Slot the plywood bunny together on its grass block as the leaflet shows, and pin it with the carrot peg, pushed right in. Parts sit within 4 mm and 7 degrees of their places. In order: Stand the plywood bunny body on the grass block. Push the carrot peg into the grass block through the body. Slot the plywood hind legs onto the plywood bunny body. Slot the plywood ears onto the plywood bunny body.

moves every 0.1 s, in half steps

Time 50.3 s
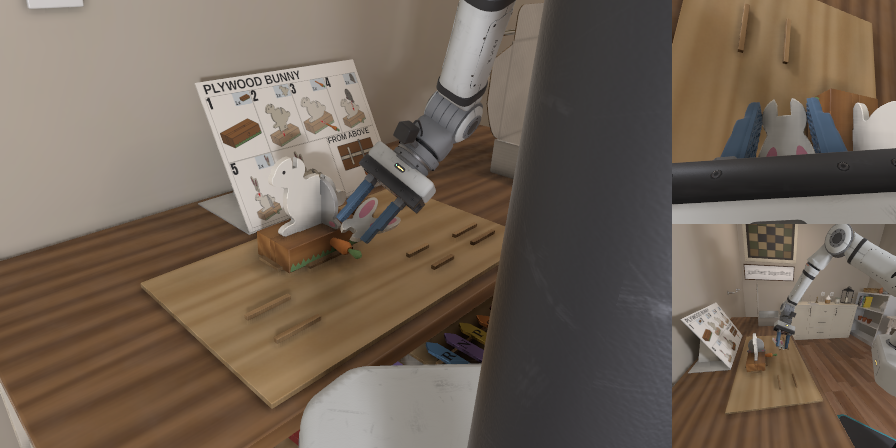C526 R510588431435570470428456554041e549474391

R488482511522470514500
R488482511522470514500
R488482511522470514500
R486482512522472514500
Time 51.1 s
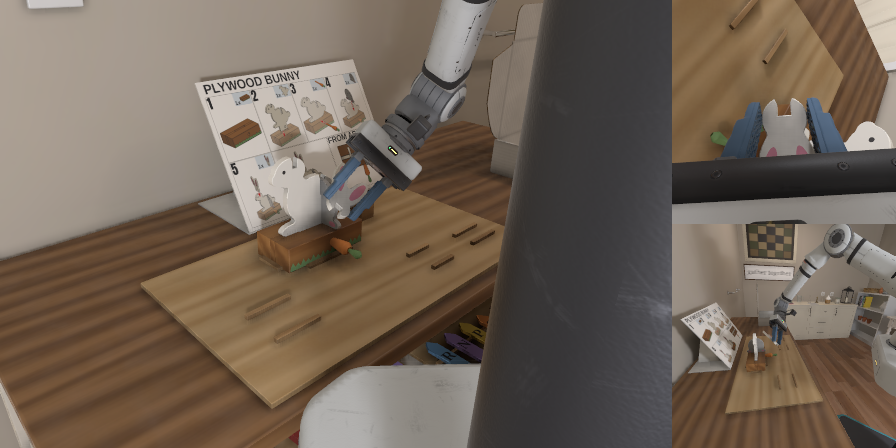C526 R505581435435568465427432503041e546475391

R488482511523472516500
R488482511523472516500
R488480511522472514500
R489482512522472514500
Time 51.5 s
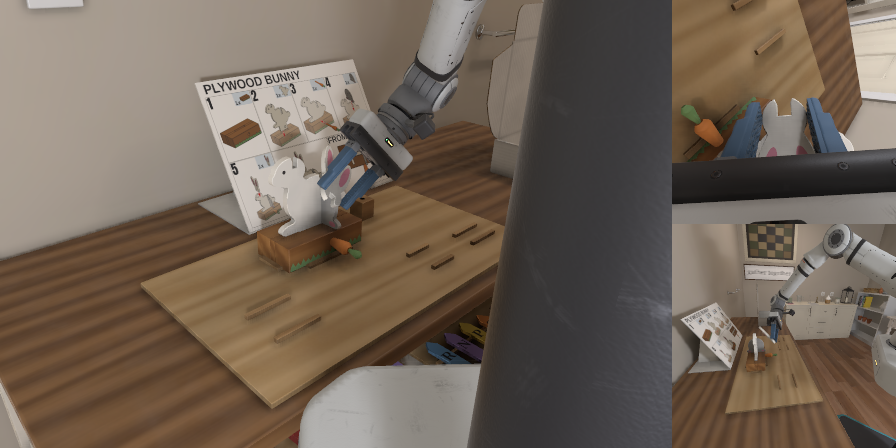C526 R502577438436567462437426477041e545475392

R488482511523472516500
R488482511523472516500
R488482511520472515500
R489482512520470515500
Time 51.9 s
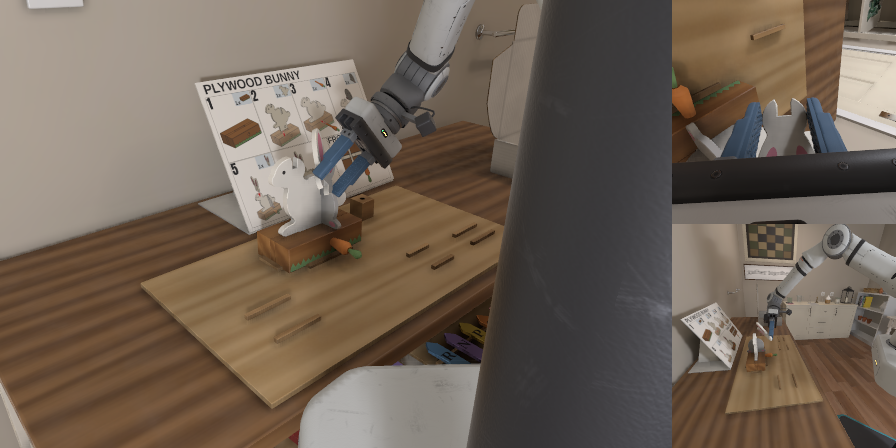C526 R500573440436566460452425453041e544476392

R488482511521470517500
R488482511523472516500
R488482511523472516500
R488482511521472517500
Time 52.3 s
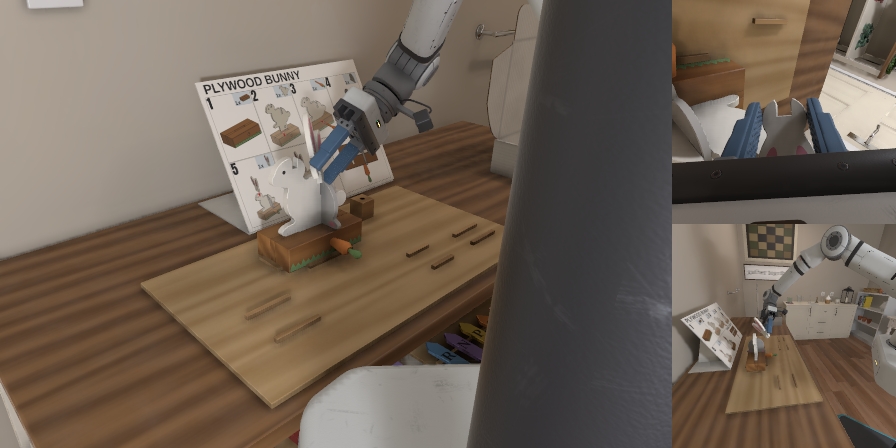C526 R498570443438566457473430433041e542478393

R488484511521472517500
R489484512521472517500
R491482511521472517500
R488482511521472517500
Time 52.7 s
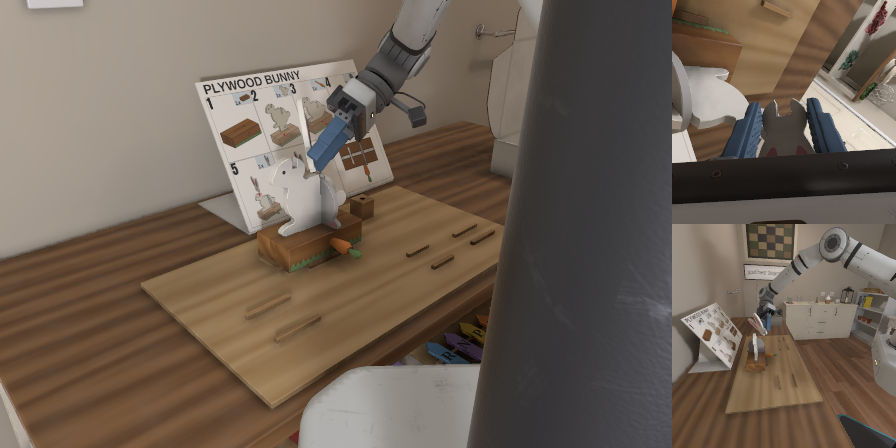C526 R495566445439565454496440420041e541479394

R488482511523472516500
R488482511523472516500
R489482512521472517500
R491484511521472517500
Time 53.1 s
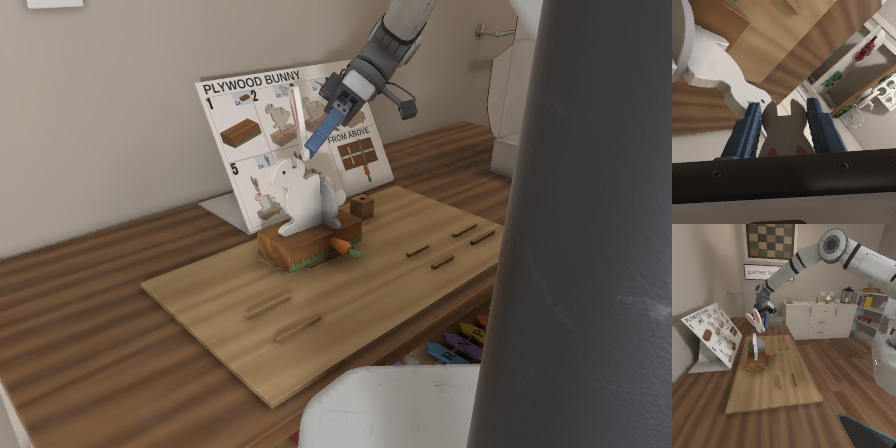C526 R493563448441566452520455413041e539481394

R489484512521472517500
R488482511521472517500
R488482511521472517500
R489482509521472517500
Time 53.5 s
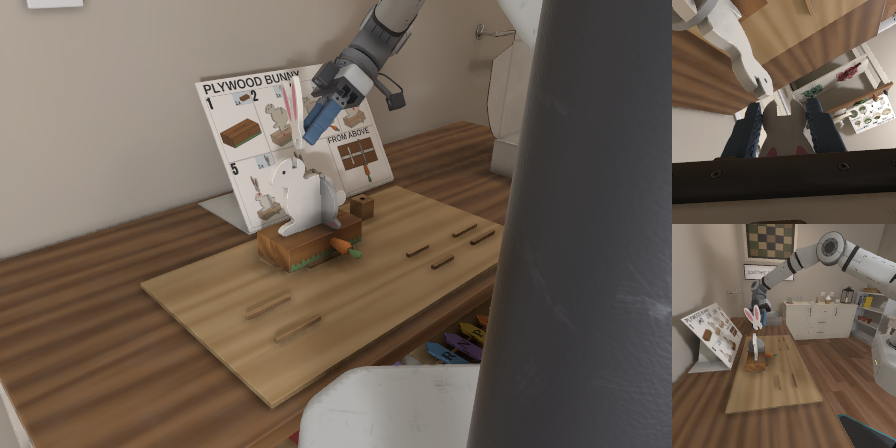C526 R491559450444566451542472414041e537483395

R488484511521472517500
R488486511520472515500
R489492512520472515500
R492504510517476515500
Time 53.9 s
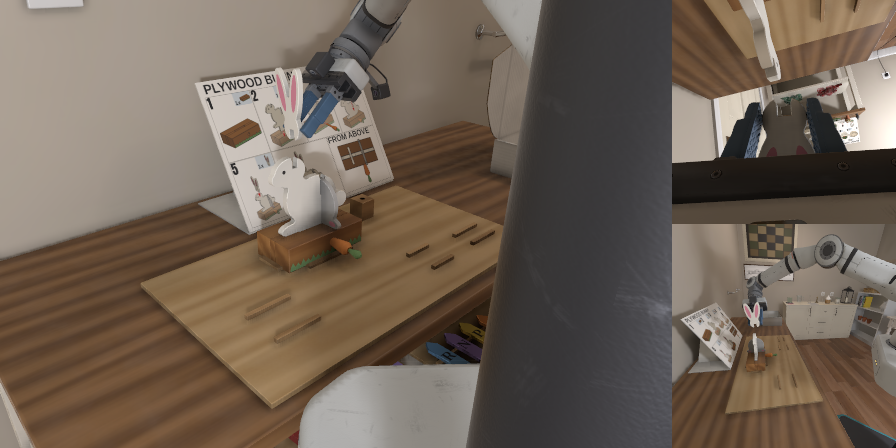C526 R488556453446568450561490422041e535486396

R493518507513480513500
R495526503507488507500
R498526501504496502500
R500514500
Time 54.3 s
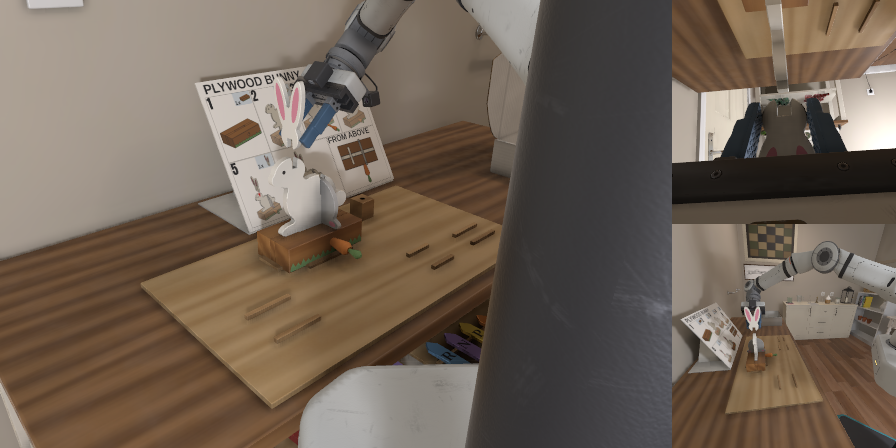C526 R487561454447568449569499428041e534490397

hold
R500500500500500500500
hold
hold
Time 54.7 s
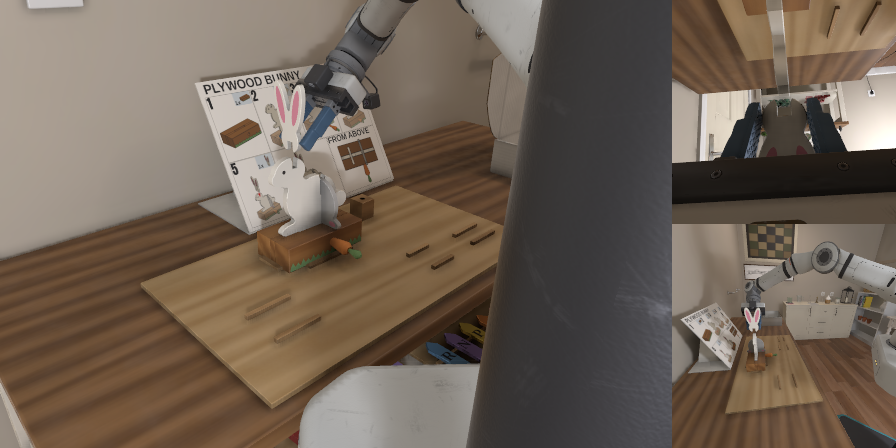C526 R487562454447568449569499428041e534490398

R501502497
R501506497
R502512499499500503500
R500520500
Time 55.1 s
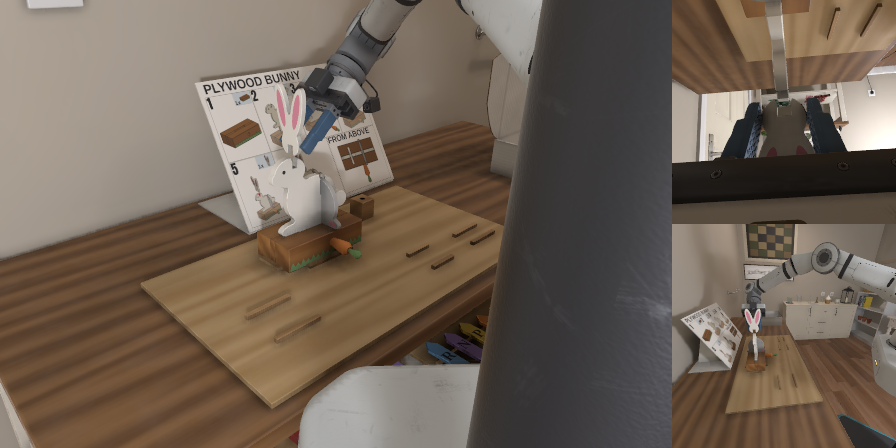C526 R488564454447567449569500428041e534491398

R500526500
R500530500
R500528500
R502526499
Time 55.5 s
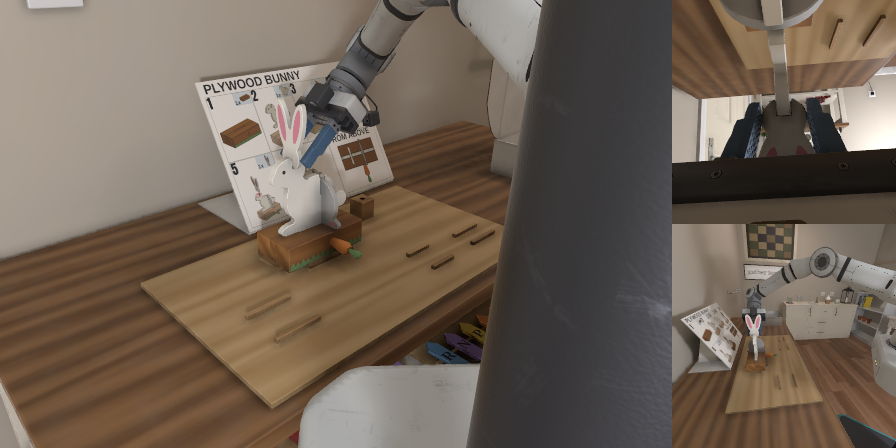C526 R487570454446567449569500428041e534494399

R502522499
R502518499
R500510500
R500506500
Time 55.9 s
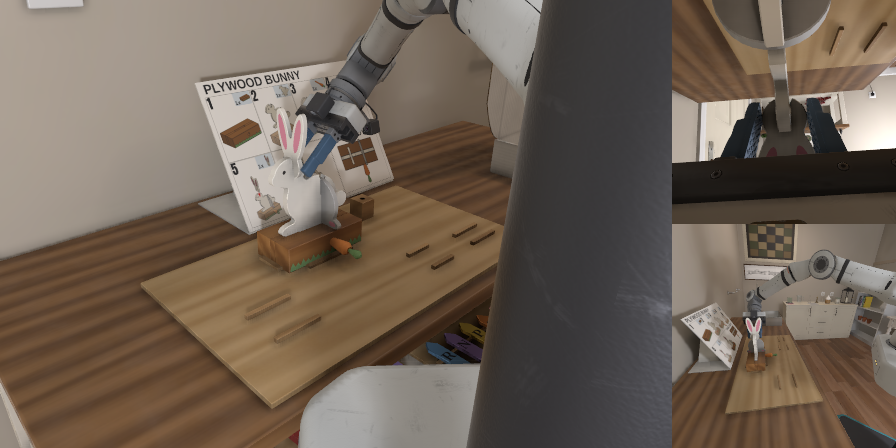C526 R488573454446567449569500428041e534496400

R500500500
R500498500
hold
hold
hold
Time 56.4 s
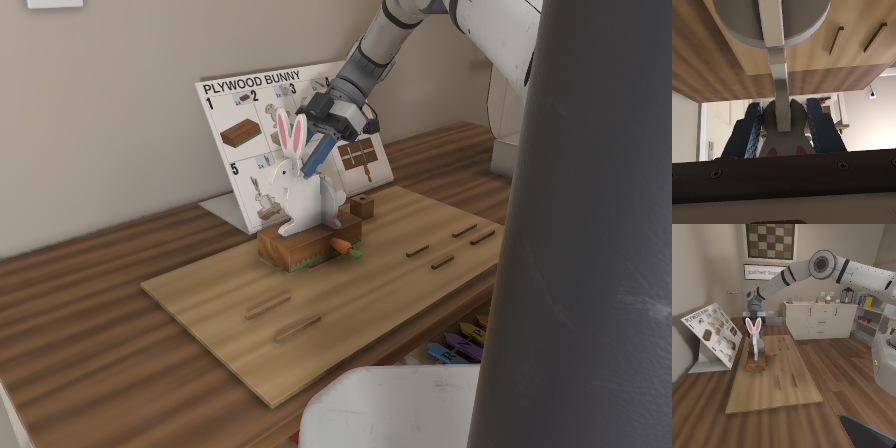C526 R488573454446567449569500428041e534496400

R500498500500500500515
hold
hold
hold
hold
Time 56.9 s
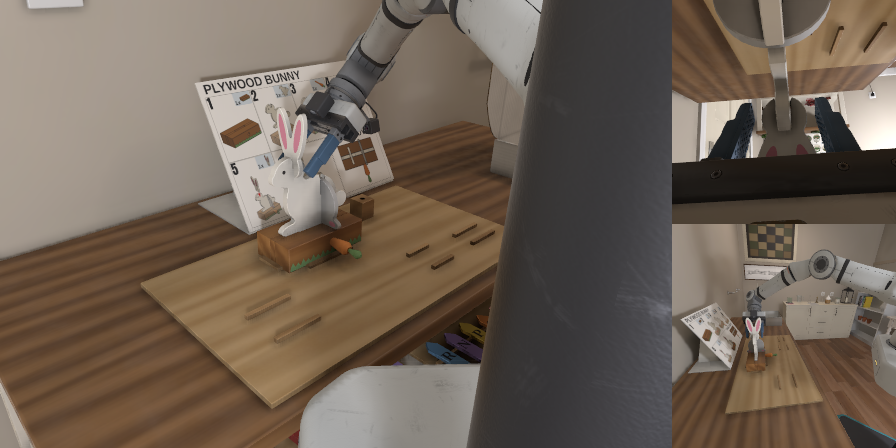C526 R488572454446567449569500428056e534496400

hold
R502498499
R505490504
R512478511500500500540
R523458520500500500540
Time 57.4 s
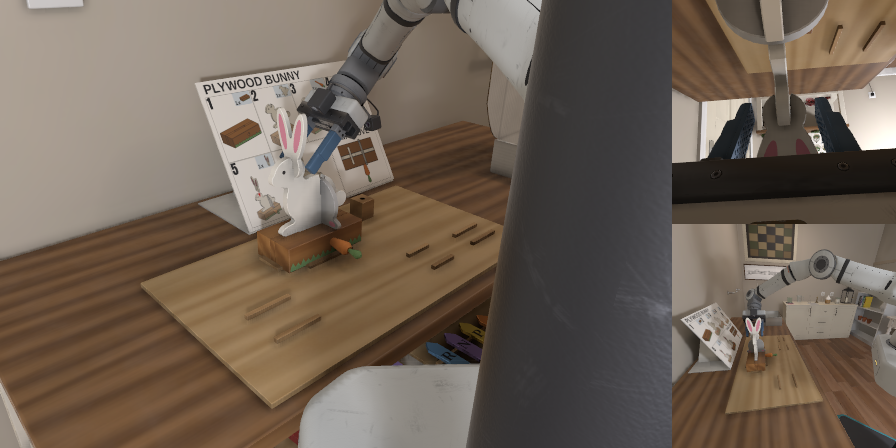C526 R489570455447567449569500428056e535496400

R531440525500500500540
R533422517500500500540
R529414504500500500540
R524414493
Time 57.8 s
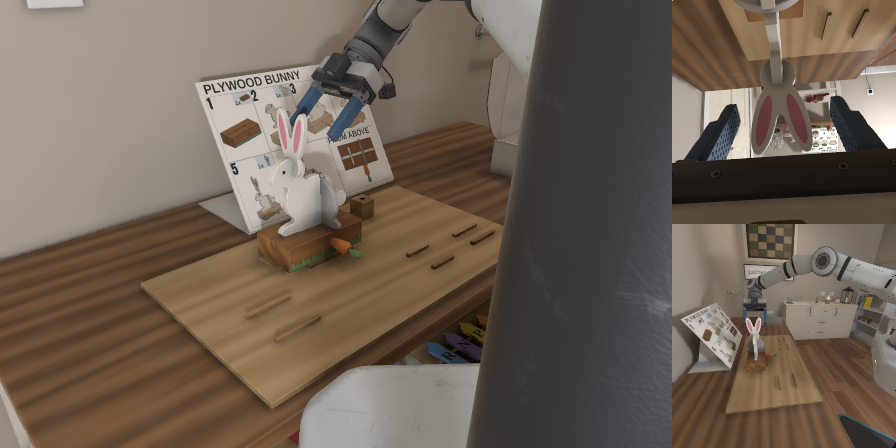C526 R495556458447568449569500427088e539492399

R521424488
R513444491
R508464494
R503484498
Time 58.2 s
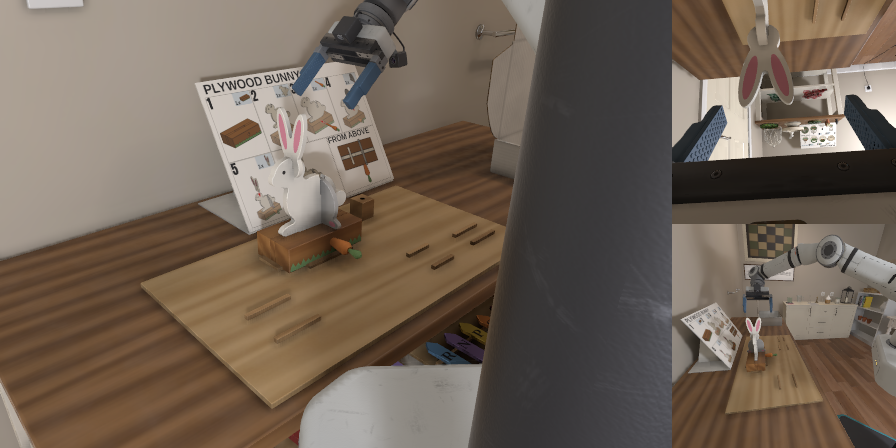C526 R498543456447568449569500427110e540484396

hold
hold
hold
hold
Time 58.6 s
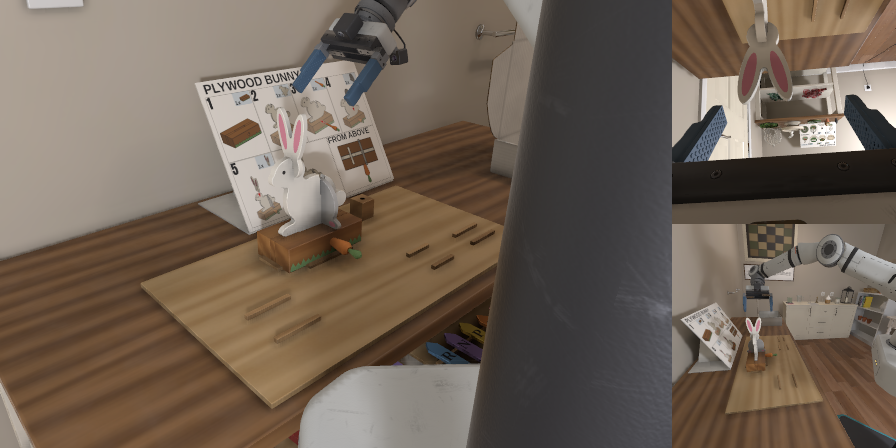C526 R498543456447568449569500427110e541484396

hold
hold
hold
hold
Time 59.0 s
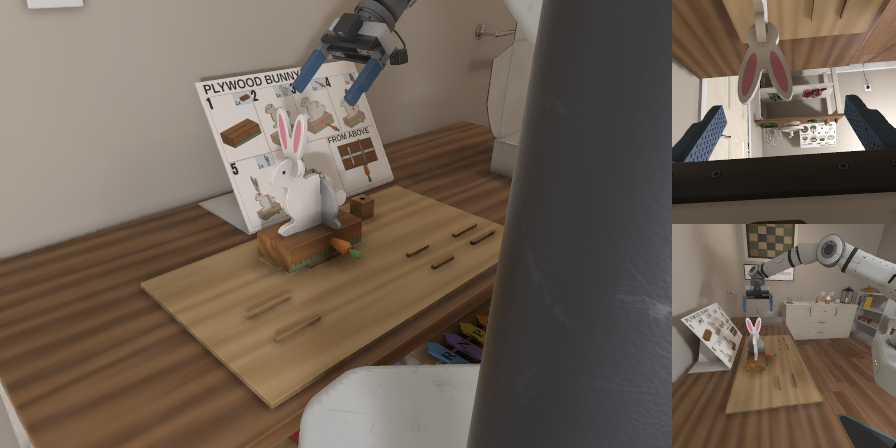C526 R498543456447568449569500427110e541484396

done
